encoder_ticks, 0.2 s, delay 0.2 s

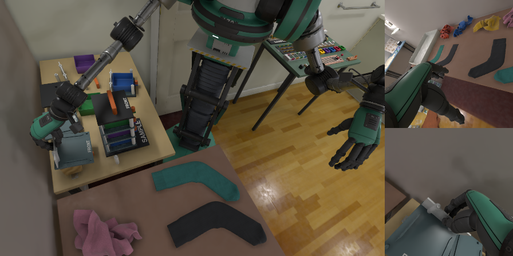R joints 36 28 -22 61 5 -64 51, 610 -401 940, 1 -4 -100, 76 -64 4, 0, tips 16 40 125, 24 55 126, 6 52 125, -10 43 56, -22 42 51. L joints -3 44 35 124 54 -96 2, 382 431 1167, 0 0 -100, -100 0 0, 96, tips 15 12 123, 21 -106 124, 4 -106 126, -13 -107 122, -28 -104 102. Torso joints 425. Base. Camera 825 50 1599, -60 -5 -80, -32 93 18
2460,2362,1793,2748,2102,1315,2627,0,16,40,125,24,55,126,6,52,125,-10,43,56,-22,42,51,2012,2548,2441,3454,2660,956,2076,96,15,12,123,21,-106,124,4,-106,126,-13,-107,122,-28,-104,102,425,0,0,2048

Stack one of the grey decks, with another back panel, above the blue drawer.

2294,2492,1892,2975,2196,1243,2609,0,17,60,117,22,46,122,5,43,120,-11,42,56,-22,42,51,2011,2547,2441,3453,2659,956,2075,96,15,12,123,21,-106,124,4,-106,126,-13,-107,122,-28,-104,102,425,0,0,2048
